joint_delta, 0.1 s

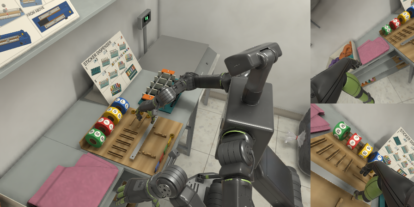R joints 60 22 -64 115 29 -107 74, 467 -48 854, 1 -2 -100, 100 -9 1, 53, tips 15 13 125, 24 81 126, 7 81 126, -10 40 66, -21 39 60. L joints 140 107 -100 125 -91 95 -161, 311 440 1019, -1 0 -100, -100 0 1, 96, tips 15 12 123, 21 -106 124, 4 -106 125, -13 -107 122, -28 -104 102. Torso joints 327. Base. Camera 147 783 1792, 23 -70 -68, -95 -31 0

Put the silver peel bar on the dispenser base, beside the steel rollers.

R500439467475475493537484t500509500i500492500m500492500r500500500l500500500 L500500500501500500500500 B500500500
